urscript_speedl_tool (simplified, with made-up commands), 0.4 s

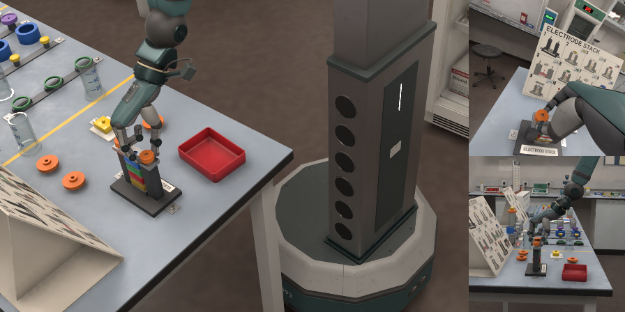R -252 843 902, 14 95 -27, -88 0 -47, 9, tips 15 30 124, 15 63 125, 6 43 68. Base. Camera 1826, -7 69 72, 99 10 0

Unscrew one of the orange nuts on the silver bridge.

speedl(in_tool([0.004, -0.001, 0.000, 0.12, -0.65, -0.89]), a=5)
rq_move(255)
set_thumb([0.000, 0.000, 0.000])
set_index([0.000, 0.000, 0.000])
set_middle([0.000, 0.000, -0.007])
set_base([0.000, 0.000, 0.000])
